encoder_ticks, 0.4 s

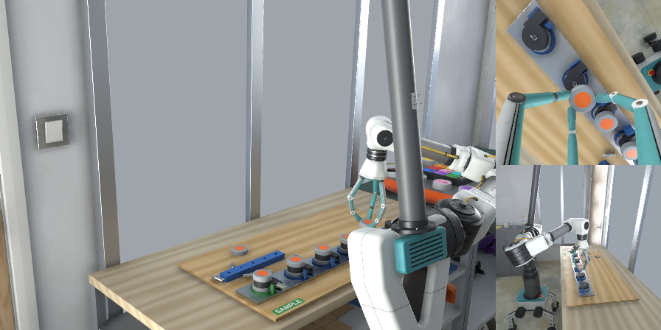R joints 119 81 -85 127 105 -102 -68, 484 -379 90, 5 5 -100, -45 89 2, 38, tips 0 -21 196, 19 29 198, -21 -2 195. Torso joints 194. Base. Camera -599 903 742, 77 -58 -28, -60 -80 1
3405,2969,1081,3496,3245,888,1273,38,0,-21,196,19,29,198,-21,-2,195,194,0,0,2048

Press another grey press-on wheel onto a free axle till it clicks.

3391,2991,1081,3482,3227,884,1222,51,0,19,179,-23,-35,162,35,4,172,194,0,0,2048
